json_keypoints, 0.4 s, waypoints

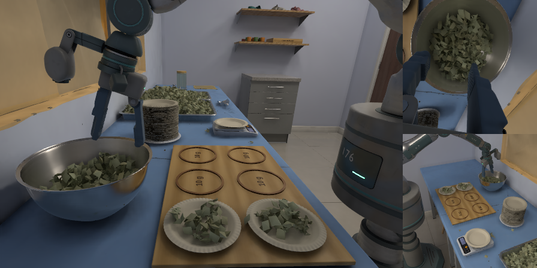R 806 63 175, 33 2 -94, 94 7 33, 75. Base. Camera 617 531 342, -6 -94 -33, -100 5 3
{"arm": {"points": [766.4, 60.4, 288.0, 761.7, 59.9, 159.1, 850.7, 66.6, 190.5]}, "base": [0.0, 0.0, 0.000]}

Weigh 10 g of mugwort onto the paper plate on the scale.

{"arm": {"points": [771.6, 74.6, 289.7, 766.8, 73.9, 160.8, 855.7, 82.2, 192.1]}, "base": [0.1, -0.2, 0.000]}
